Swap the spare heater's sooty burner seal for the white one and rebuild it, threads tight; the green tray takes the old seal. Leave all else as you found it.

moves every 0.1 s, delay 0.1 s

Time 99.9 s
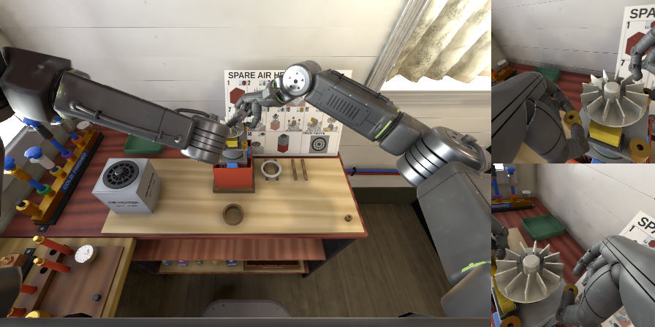C553 R498602363462588472441500581013t514522590i514557592m506537558r492535552l482534546e582571304 L482603346533588533571500430006t515474590i515449592m506462553r491464547l482465543e418532305 E500553

Ri500499500l501499503
Rm500500501
R501500498500507500500t500505500i500495500r500500501l500500501
R501500498500518499500i501495500
R502500498501528498500i501495500e512492497
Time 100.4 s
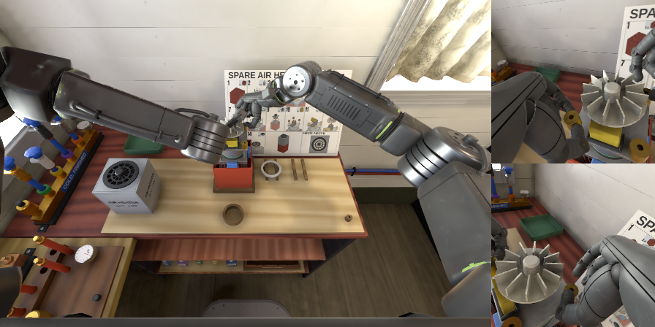C553 R498602363462588474444500583009t514524590i514555592m506537562r492533555l482533550e582571304 L482603346533588533571500430006t515474590i515449592m506462553r491464547l482465543e418532305 E500553

R501499498501534498500i500495500
R501499498501537498500
R500498498501538499500t500501500i500498500
R500498499501532499500t500502500
R499498499501521500500t500502500
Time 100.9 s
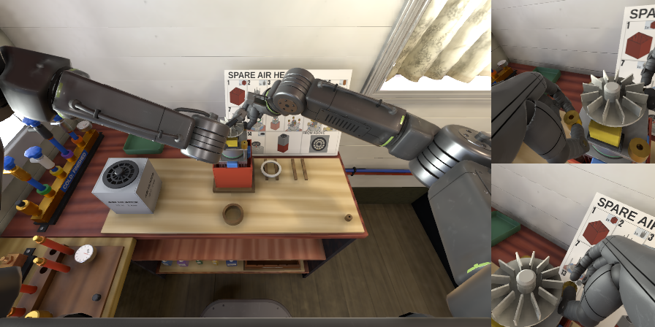C553 R498602363457590494488501599003t514528590i515549592m506537562r492533555l482533550e586569303 L482603346533588533571500430006t515474590i515449592m506462553r491464547l482465543e418532305 E500553

Rt500500499i500498499
Rt501505497i501493497m500500499r500501498l500500499
Rt502509495i502490494m500500497r500500497l500500498
Rt502509496i502492495l501500498
R500501499t500498503i499505503m500500502r500500502l500500501
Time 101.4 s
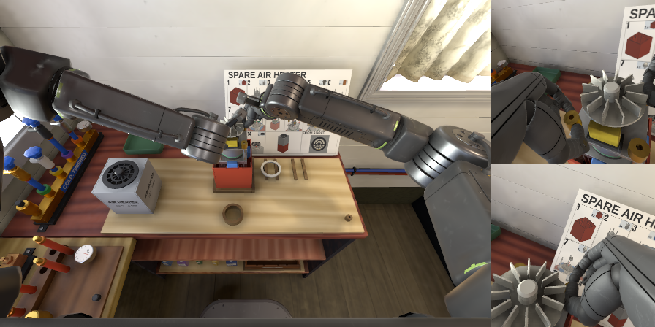C553 R498602363456590500501500600000t515533588i516543588m506537560r492534553l482533549e584570303 L482603346533588533571500430006t515474590i515449592m506462553r491464547l482465543e418532305 E500553

R500507498r500500502
R500514498500496500500t500496503
R499514498500478499500t500497502r500500501
R500510499499458499500t500498501
R500509501499443499500
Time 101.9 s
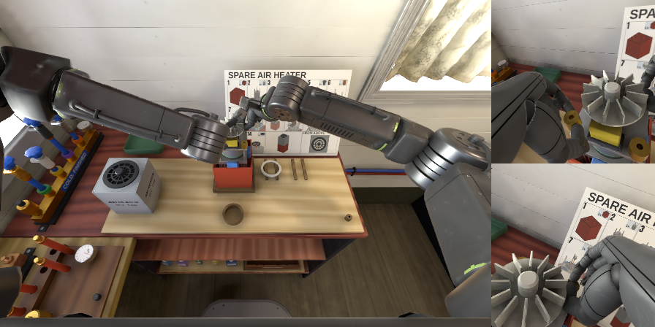C553 R498604363457590495489500599000t516532589i516548590m506537563r492534555l482533550e585571303 L482603346533588534571500430006t515474590i515449592m506462553r491464547l482465543e418532305 E500553

R499508502499436500500t498497502i499501502
R498504502500443502500t498500501i499500501
R498496500501461503500t498505499i500497500m500500498r500500498l500500499
R499491499501489503500t499509496i501494498m500500497l501500498
R501491498501521501500t499510496i501493497r500500497
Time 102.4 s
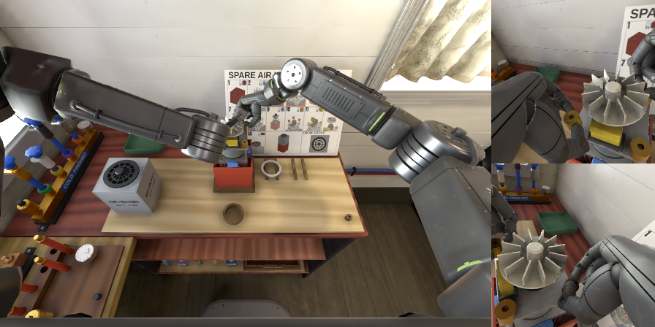C553 R498604363472590468427501568000t516533589i516547590m506537562r492534555l482533549e578570306 L482603347533588533571500430006t515474590i515449592m506462553r491464547l482465543e419532305 E500553

R502493496500546500500t499495502i499503502m499500501r500500501l500500501
R501496493500562500500e522497491
R499497494501566501500e507506495
R498504498502550503500m500500501e498511498
R498511501503526503500
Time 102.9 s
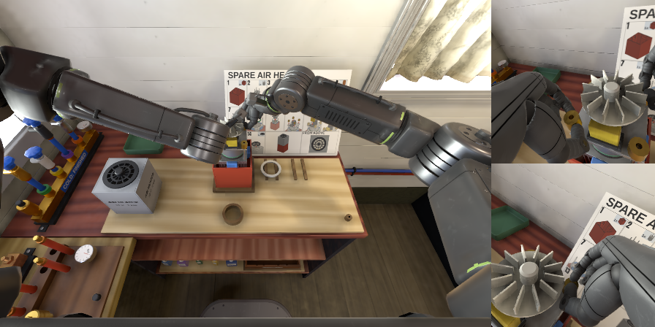C553 R498603362459591491483502598000t515531590i515548591m505537562r492534555l482533550e585568304 L482603346533588534571500430006t515474590i515449592m506462553r491464547l482465543e418532305 E500553

R499513501501491501500
R501510501499463500500
R501509502499444499500t499500502i500501502
R500508503499437500500
R499503502500443502500t497499503
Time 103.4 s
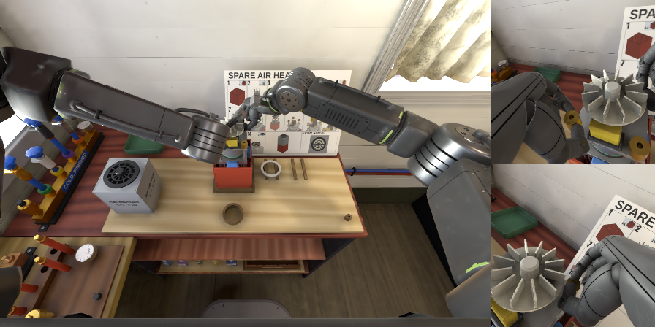C553 R498604363462591481457502591000t517531589i516549589m505537562r492534555l482533550e585569304 L482603347533588534571500430006t515474590i515449592m506462553r491464547l482465543e418532306 E500553

R498496501500461503500i499501504
R499491500500489502500t496499502
R500492499501521501500t495499502i498502504
R501494497501546500500i499502502
R501496494501562500500t500500499i500500499e523499490
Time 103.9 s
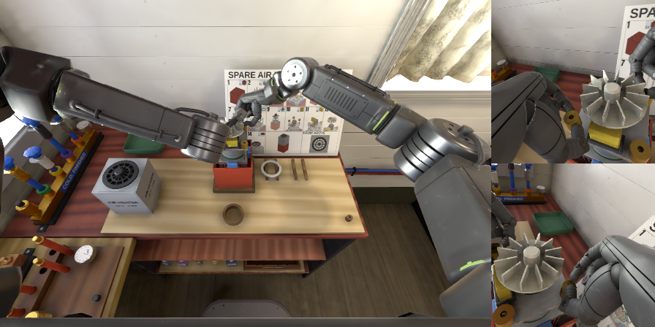C553 R499603363468591472436502577001t513530592i515550594m505537562r492534555l482533550e580568305 L482603346533588533571499430006t515474590i515449592m506462553r491464547l482465543e418532304 E500553

R500498494501566502500t502500499
R499504497502551503500
R498510501502526503500
R499512501501491501500
R500510501499462500500
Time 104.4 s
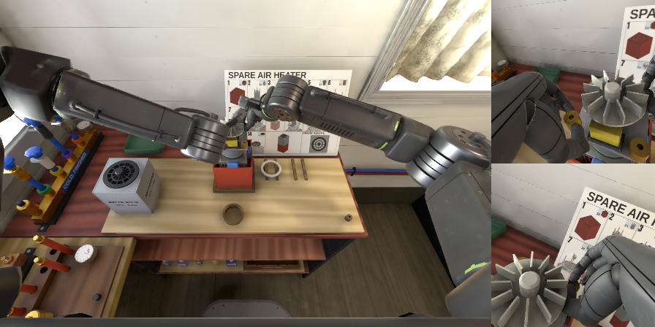C553 R498604363457590498496500600000t515530590i515548591m505537562r492534555l482533550e585570303 L482603346533588533571500430006t515474590i515449592m506462553r491464547l482465543e418532305 E500553

R500509502499444499500
R499508503499436500500
R498504503500443502500t498500502
R498496501500461503500t497500502
R499492500500489503500t496500502i499501504
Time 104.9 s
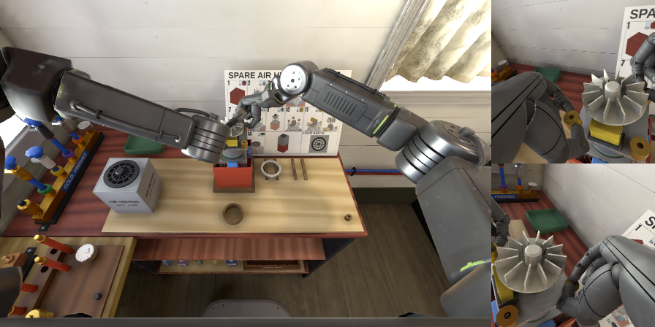C553 R499604364470591470431502573000t517529590i516548590m505537562r492534555l482533550e580569306 L482603347533588534571500430006t515474590i515449592m506462553r491464547l482465543e418532306 E500553

R500492499500522501500t495501501i499502503
R501494497500547500500
R501496494501562500500t500501500e524497490
R500497494502565502500t502500500i500500499e508506495
R499504497502550503500
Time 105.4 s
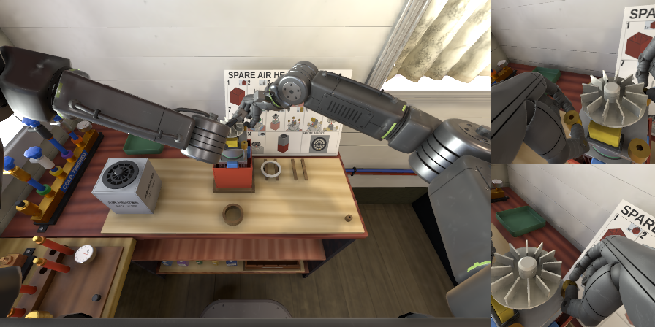C553 R499603362462591484466503594000t513530591i515550593m505537562r492534555l482533550e584567304 L482603346533588533571500430006t515474590i515449592m506462553r491464547l482465543e418532305 E500553

R498510500502526503500i500499499
R498512501501492501500
R499511501499463499500
R500510502499444499500
R499509503499436500500
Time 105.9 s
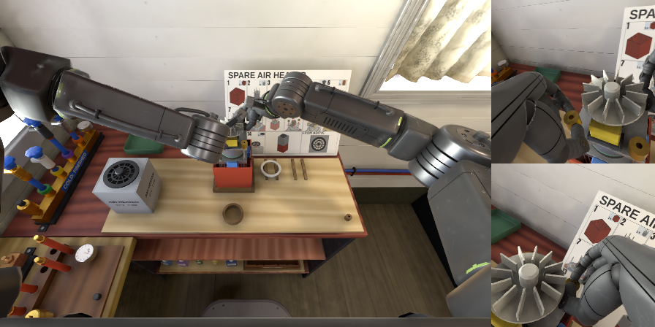C553 R498604363459591488474501597000t516531589i515549590m505537562r492534555l482533550e585569304 L482603347533588534571500430006t515474590i515449592m506462553r491464547l482465543e418532306 E500553

R498504503500442502500t498498501
R498496501500461503500t497499502
R499492500500489502500t495499502i499502504
R500492499500522501500
R501494497500547500500
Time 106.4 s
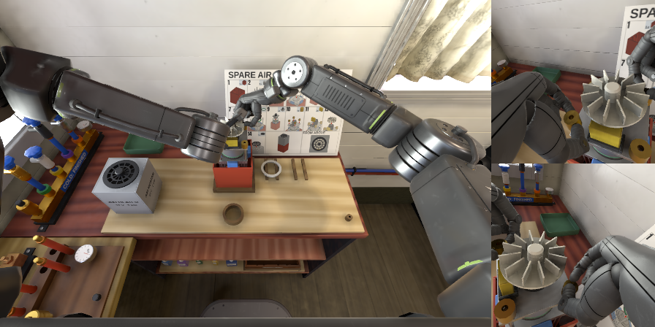C553 R498603363471590468428501569001t514529591i515549592m505537562r492534555l482533550e578569306 L482603346533588533571499430006t515474590i515449592m506462553r491464547l482465543e419532305 E500553

R501496494501562500500t499500500i500500499e522497491
R500497493502565502500t501501499
R499503497503550503500t502501499
R498510500502526503500
R499512501501491501500
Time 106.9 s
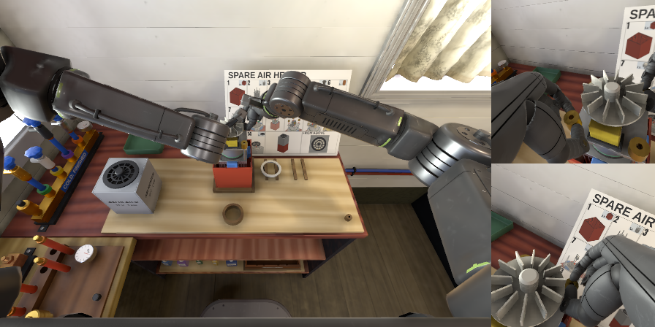C553 R498603363457590497493501600000t514530591i515549592m505537562r492534555l482533550e585569304 L482603346533588533571500430006t515474590i515449592m506462553r491464547l482465543e418532305 E500553

R500510501499463500500
R500509502499444499500
R499508503499436500500t499499502
R498504503500443502500t498499502
R498496501500461503500i499501504
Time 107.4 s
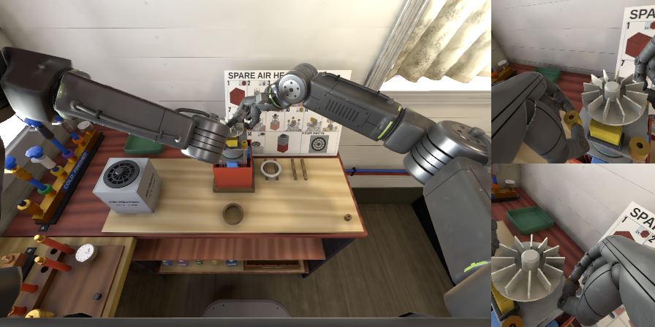C553 R498604364467591474442502582000t517531589i516548589m505537562r492534555l482533550e583568305 L482603347533588534571500430006t515474590i515449592m506462553r491464547l482465543e418532306 E500553

R499491499500489503500t496498503
R500492498500522501500i499503504
R501494496500546500500t497498502
R501496494501562500500t500499500i500500499e522497491 Lt501490497i502511494r500499500
R500498494502565502500t501500499
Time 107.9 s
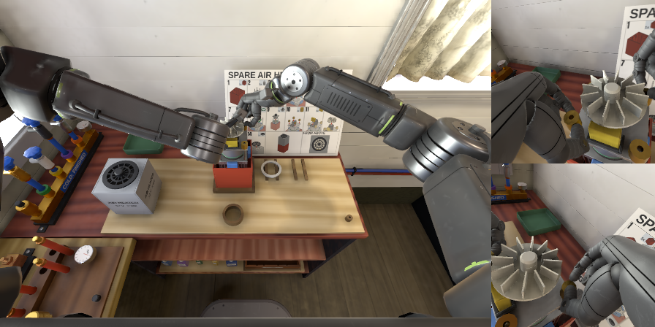C553 R499603363465591477449502586001t513529592i515550594m505537562r492534555l482533550e582567304 L482603346533588533571499430006t515474590i515449592m506462553r491464547l482465543e418532304 E500553

R499503498502550503500
R498510501502526503500t501501499
R499512501501492501500
R500510500499463500500
R501509501499444499500
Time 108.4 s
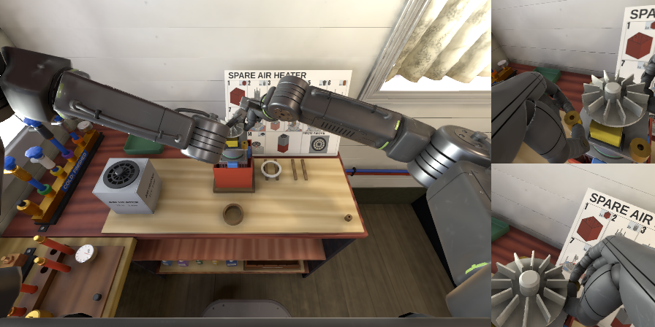C553 R498604363457590495488500599000t515531589i516548590m505537562r492534555l482533550e585570304 L482603346533588534571500430006t515474591i515449592m506462553r491464547l482465543e418532305 E500553

R500508503499436500500t499498502
R499503504500443502500t498497503i499503504
R498495502500461503500
R498491500500489503500t496496503i499505505
R500492499500521501500t496496503i499506505
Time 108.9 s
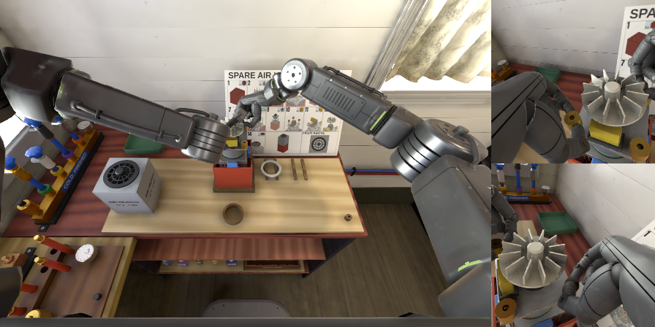C553 R499604363472590468427501568000t516531590i516547591m505537562r492534555l482533550e578569306 L482603347533588533571500430006t515474591i515449592m506462553r491464547l482465543e418532305 E500553

R501494496500546500500
R501496494501562500500t500501500i499501500e524497490
R500496494502566502500t501502499i500498498
R499495498503550503500
R498496500502530503500t501501499i501496497
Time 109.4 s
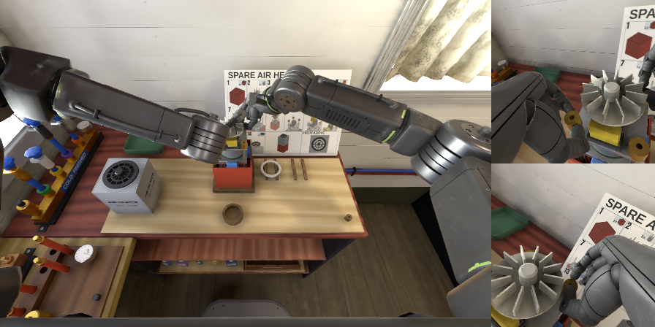C553 R498602363459591491483502598002t514529591i514552594m505537562r492534555l482533550e585567304 L482603346533588533571500430006t515474591i515449592m506462553r491464547l482465543e418532305 E500553

hold
Ri500499499
hold
hold
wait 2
R500500499500486500500t502496499i500503500
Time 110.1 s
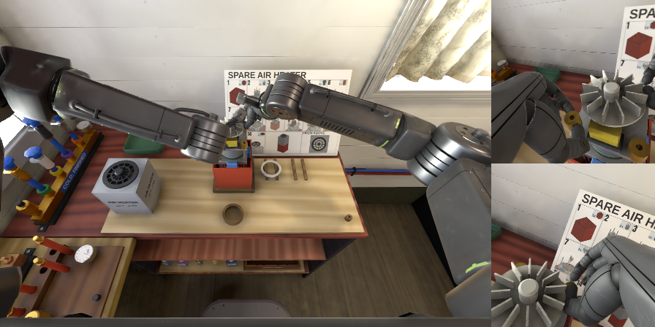C553 R498602363456590500500500600000t514530591i515549591m505537562r492534555l482533550e584568304 L482603346533588533571500430006t515474591i515449592m506462553r491464547l482465543e418532305 E500553

R500500500499473501500t502490500i499508500
R500499501499462502500t502489501
R500499501500461504500t501490500
R500500501501471504500t499498500
R500504500t499502500
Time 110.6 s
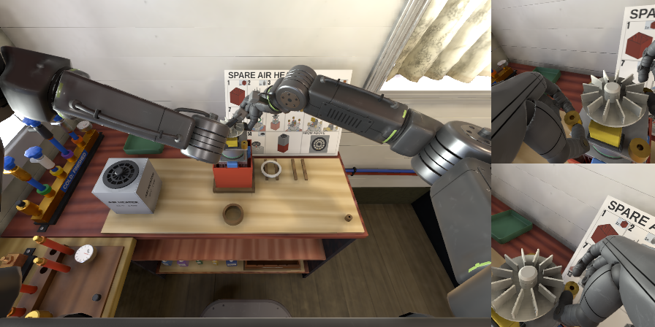C553 R498602363458589484467502594014t516520591i514556591m505537562r492534555l482533550e586568303 L482603346533588533571500430006t515474591i515449592m506462553r491464547l482465543e418532305 E500553

R500507499501493501500
R500510499
R500510499
R500510499
hold
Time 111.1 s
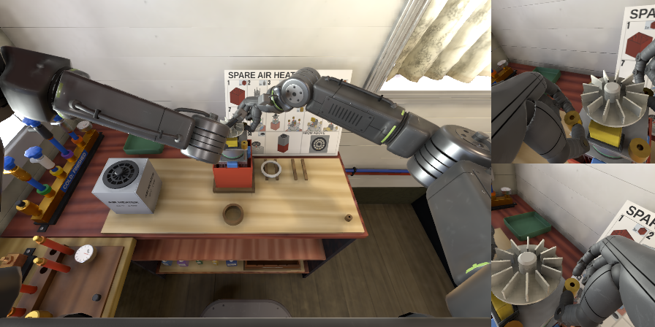C553 R498605363459589478453500588012t515522591i514557591m505537562r492534555l482533550e585570303 L482603346533588533571500430006t515474591i515449592m506462553r491464547l482465543e418532305 E500553

hold
hold
hold
Rt500502500i500497500
Rt500505500i501495500
hold
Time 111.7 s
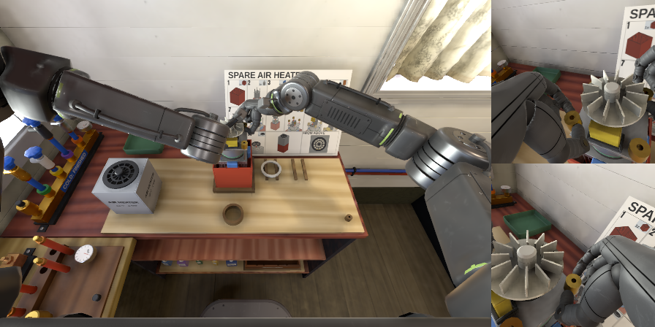C553 R498606363459589478453500588011t515523591i514556592m505537562r492534555l482533550e585571303 L482603346533588533571500430006t515474591i515449592m506462553r491464547l482465543e418532305 E500553

R500499499500499500500i501495500
R499499499500498500500t500500499i500499499
R499499499500496500500t500503497i500495497m500500498r500500499l500500499 Lt500490495
R499499499500490500500t500508496i501492496m500500497r500500497l501500498
R500498500500483500500t501509496i502492496
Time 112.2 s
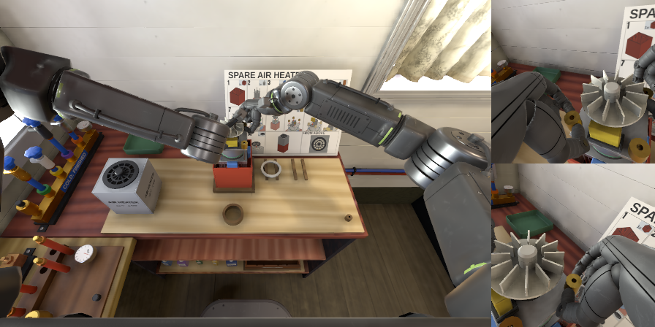C553 R498606363459588477451500587007t515525590i515552591m505537561r492534555l482533550e584571303 L482603346533588533571500430006t515474591i515449592m506462553r491464547l482465543e418532305 E500553

R500497499500479500500t501510496i502491496m500500497l501501498
R499496499500478500500r500500498l501500498
R499494499500483500500m500500497r500500498
R499492499500488500500t501510496i501490496r500500498l500500498
R500491499m500500497r500500498l500500498
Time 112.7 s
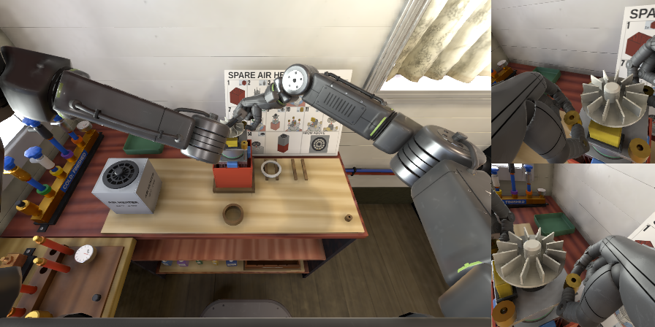C553 R498605363467589467430500571006t515525590i516551591m505537557r492534551l483533546e579571305 L482603346533588533571500430006t515474591i515449592m506462553r491464547l482465543e418532305 E500553

R500491498500497500500
Ri501490495m500500498r500500498l500500498
hold
Rm500501498r499501498l500501499
hold
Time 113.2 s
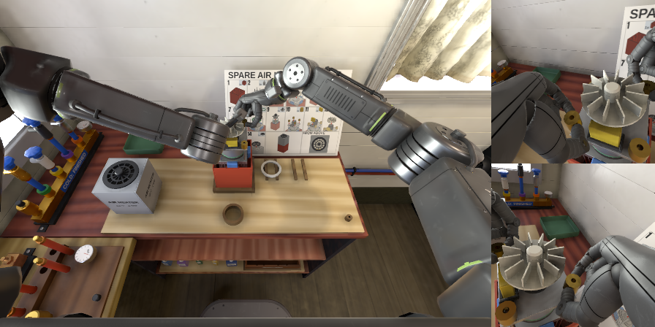C553 R498603363468588466427500569006t515525591i515551592m505537554r492534549l482533544e578570306 L482603346533588533571500430006t515474591i515449592m506462553r491464547l482465543e418532305 E500553

hold
R513499500500509500500e515496495 L492499491501509500500
R526499501500518500500r500501499l500501499 L484499483501518500500
R537501501500526500500 L478500477500526500500
R538505497500529500500 L477505474500529500500e444515468
R533519486501526500500 L478520472500525501500e448534471
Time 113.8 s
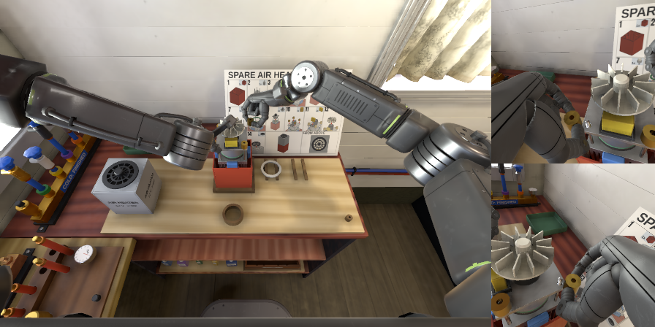C553 R504603363464589471439500579006t515525591i515551592m505538553r491535547l482535543e586569303 L478603342538588529560500420006t515474591i515449592m506462553r491464547l482465543e410531300 E500553

R525535475501521500500 L479536471500520502500e454548474
R517549466502516501500 L481550472500516502500e465557477
R510556460501513501500e518515481 L483558473500513502500e472557478
R506558457502511501500e517530472 L485561473500512502500e478556477
R504558456501510500500 L485561474499511502500e483550477
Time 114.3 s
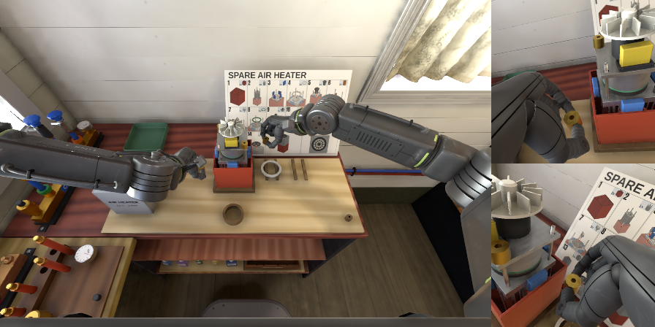C553 R514617356457589485465499594006t515525591i515551592m505538553r492535547l482535543e600573292 L471617332542589516535501406006t515474591i515449592m506462553r491464547l482465543e392549290 E500553

R504556459501509500500 L486558476499510502500e489540481
R504553464502509500500 L488554480500509502500
R503549472 L492549485e498531489
R502545480501505500500 L494544489500504501500e501530491
R502540488 L497538493
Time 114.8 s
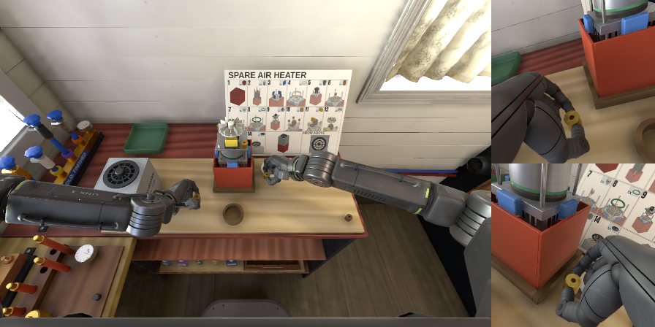C553 R516640341455589492477497597006t515525591i515551592m505538553r492535547l482535543e604587281 L466641323542590510522501402006t515474591i515449592m506462553r491464547l482465543e387566283 E500553

R501535493 L499532496
R501529497 L499526498
R501522499 L500520499
R500514499 L500513499
hold
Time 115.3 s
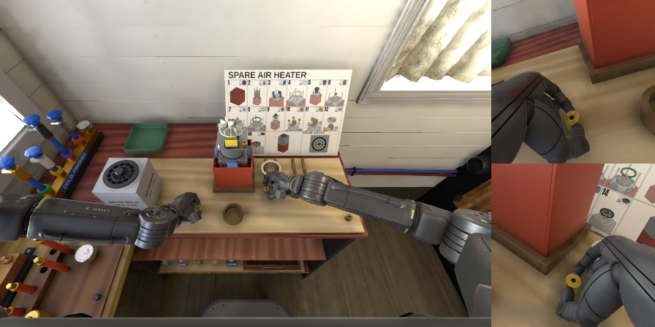C553 R516654338455589494479497598006t515525591i515551592m505538553r492535547l482535543e601594277 L465654322542590509520501402006t515474591i515449592m506462553r491464547l482465543e389574282 E500553

hold
hold
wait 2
Rt499505498i501495497 Lt500495498i501506497
Rt499500500i500499500 Lt500499500i500501500
Rt500499500i500501500 Lt500501500i500499500
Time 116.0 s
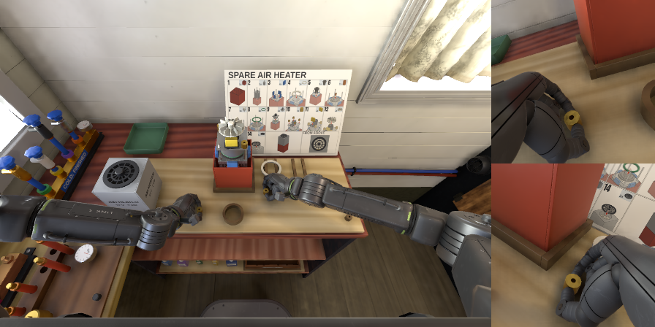C553 R516655338455589494479496598006t515525591i515551592m505538553r492535547l482535543e601595277 L465655322542590509520501402006t515474591i515449592m506462553r491464547l482465543e389575282 E500553

Rt500498500i500502500 Lt500502500i500498500
Rt500497500i500502500 Lt500503500i500497500
Rt500497500i500503500 Lt500503500i500497500
Rt500497500i500504500 Li499496500m500500501r500500501l500500501
Rt499500500i499504500m500499504r500498502l500499501 Lm500501504r500502503l500502502
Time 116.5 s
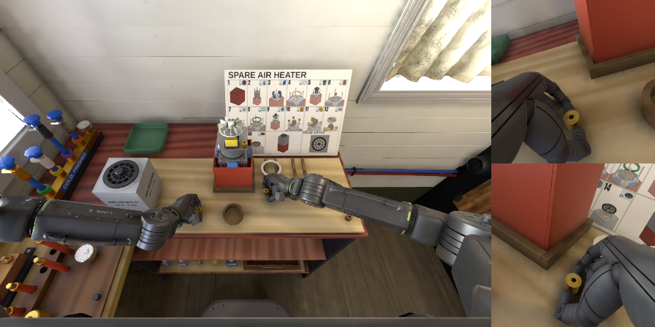C553 R516655338455589494479497598011t515522591i515553592m505538553r492535547l482535543e601595277 L465655322542590509520501402011t515478591i515446592m506462553r491464547l482465543e389575282 E500553

Rm500498506r500499505l500498505 Lm500500505r500503504l501503503
Rm500499506r500499504l500499504 Lm500500505r500501504l500501503
Rm500500505r500500503 Lt500499500m500500505r500500503l500500503
Rm500501504r500501503l501499502 Lr500500502l501500502
R500494499r500501503l501499502 L500492500m500501503r500500502l501501502
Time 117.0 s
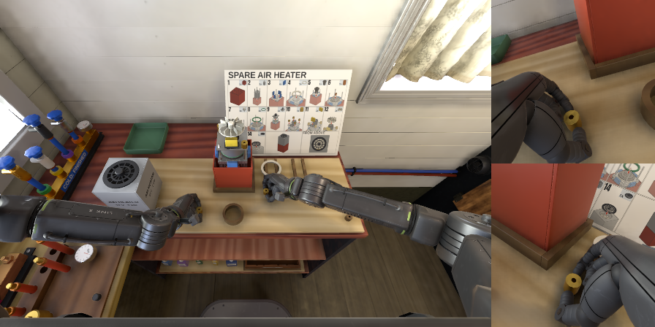C553 R516655338455589494479497598012t514522591i514557592m505536559r492534551l481533547e601595277 L465655322542590509520501402013t515478591i514443592m506463559r492466552l481467547e389575282 E500553

R500484499m500500502r500500503l501499502 L500478501l501501502e496486501
R499471499501502500500r500500502 L501464509500503500500r500500502e493475502
R498459498500506500500l500500501 L503454523500508500500l500500501e494465506
R496451498500511501500r500500501 L505451537500514499500e497460509
R494447497499516501500 L507450547500517499500r500500501e502455514
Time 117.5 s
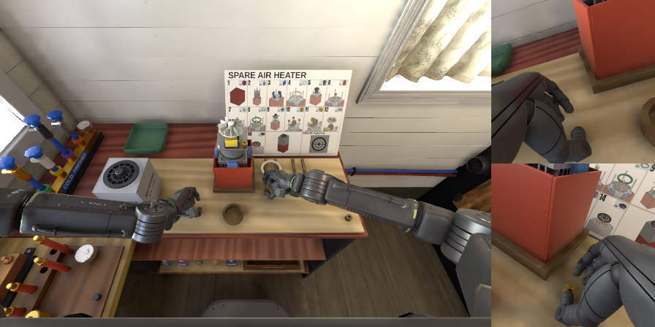C553 R516648338455589495482496598012t514522591i514557592m505536562r492534555l482532549e602593277 L465647324542591508517501402012t515478591i514443592m506464562r492466555l482468549e388569282 E500553

R492445496499520501500 L507450552500519498500
R491444496499522501500e491498512 L507450554500519498500e513454519
R491443496499523501500e487498517 L507450555500519498500e518454521
R491443496499523501500e483494523 L509451554499519498500e529447526
R492449496499520500500e484484529 L510456547499518498500e544435530
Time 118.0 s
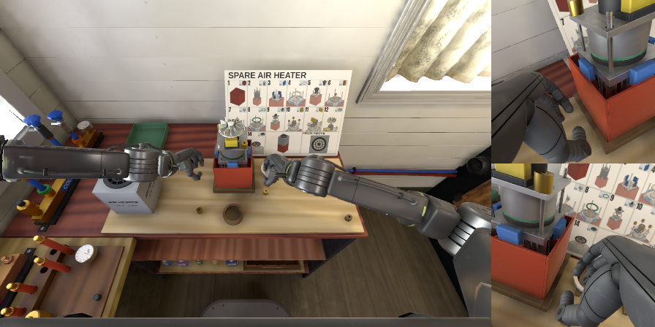C553 R513626337454589506508498600012t514522591i514557592m505536562r492534555l482532550e601592280 L468628344544590496492499400012t515478591i514443592m506464562r492466555l482468550e390551289 E500553

R493460497499515500500e489469533 L506462541501513498500e546439526
R494470497499511500500e495451535 L503469535503508499500e526470514
R496476497500509500500e497438534 L501473529503506499500e502506503
R497478497500509500500e496431531 L502478523501507499500e490527498
R494479500499510500500e486421532 L502477522500509499500e492534501
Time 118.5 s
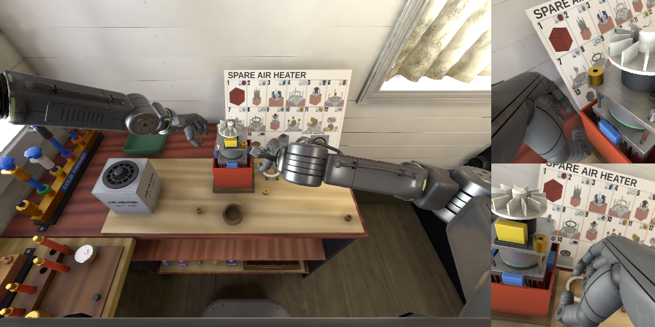C553 R509611336455588515529499596012t514522591i514557592m505536562r492534555l482532550e596579292 L470613360544589488474500404012t515478591i514443592m506464562r492466555l482468550e402534296 E500553

R489478505498515500500e469406535 L506472527500513499500e502534507
R486479511499520500500e452405533 L512471524500518499500e512531512
R484485517500523499500e443417526 L518477511500525498500e515528515
R483491519500523499500e438438519 L522486495500530498500e519524514
R482496518500523499500e437452513 L523494484500533499500
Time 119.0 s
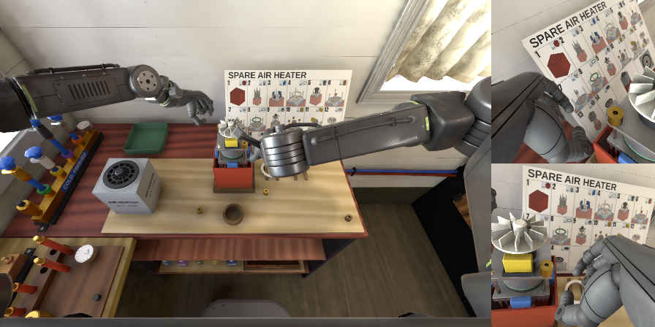C553 R505603339459588523549500587012t514522591i514557592m505536562r492534555l482532550e585545305 L473603370541589479455499411012t515478591i514443592m506464562r492466555l482468550e403546299 E500553

R483497515501523499500e439461508 L522498480501534499500
R486499512501522500500e444468503 L520500481501534500500
R490499509501517500500e456477500 L516500485500529500500
R494499505501511500500e473488500 L510500490500519500500
hold
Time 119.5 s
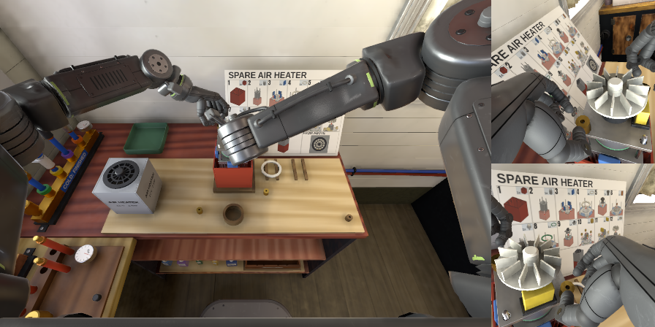C553 R499602346468588534573500569012t514522591i514557592m505536562r492534555l482532550e562529309 L481602363528588463420500440012t515478591i514443592m506464562r492466555l482468550e411553304 E500553

R500499500500502500500
hold
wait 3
L501500499
L502500500
hold
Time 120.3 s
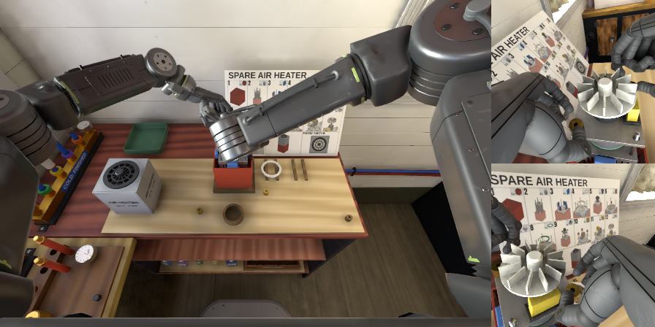C553 R498603347470588536576500565012t514522591i514557592m505536562r492534555l482532550e558528309 L482602362525588461416500446012t515478591i514443592m506464562r492466555l482468550e413554305 E500553

hold
hold
R502503498 L500503498500499500500
R502507497500499500500 L500507497
R502510497 L500509497
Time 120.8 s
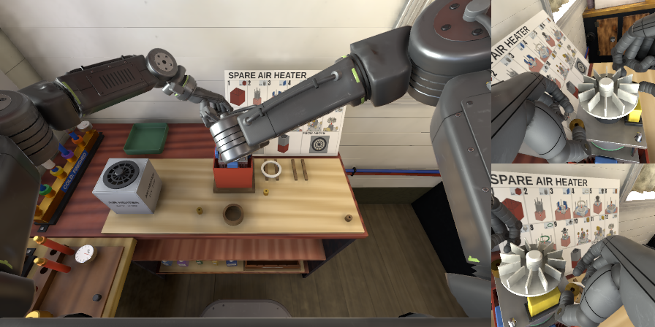C553 R499603347470588536576500565012t514522591i514557592m505536562r492534555l482532550e558528309 L482603362525588461416500446012t515478591i514443592m506464562r492466555l482468550e413554305 E500553

R502511498 L501509498
R502510499 L501508499
R501508499 L501507499
L501505498
hold
